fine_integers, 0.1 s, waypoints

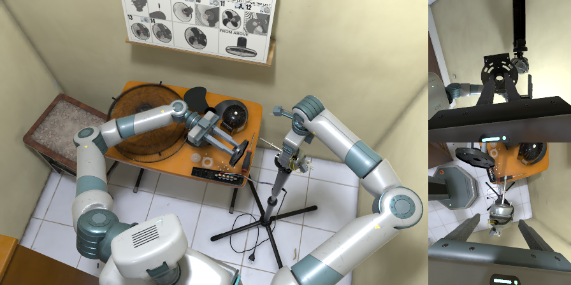R 599 -166 1053, 0 0 -100, 98 -22 0, 112. L 548 26 989, -22 -97 -5, 97 -22 -6, 26. Base. Camera -2 -182 2259, 39 20 -90, 41 -91 -3
59874,-16602,105333,-24470,-19660,-15,11182,54764,2624,98876,13852,11783,-13922,2574,0,0,0

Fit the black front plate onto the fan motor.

59800,-16584,105412,-24475,-19700,-48,11182,55131,1372,99324,13719,11073,-13729,43,6,-44,2
